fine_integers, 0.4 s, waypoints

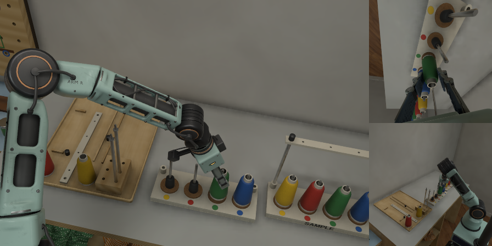R 470 -327 132, 22 -34 -92, 84 55 0, 41. Base. Camera -209 -309 1028, 69 10 -72, 20 -98 6
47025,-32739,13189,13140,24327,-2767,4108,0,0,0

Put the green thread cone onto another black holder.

47024,-32755,12534,13133,24332,-2748,5627,9,3,0
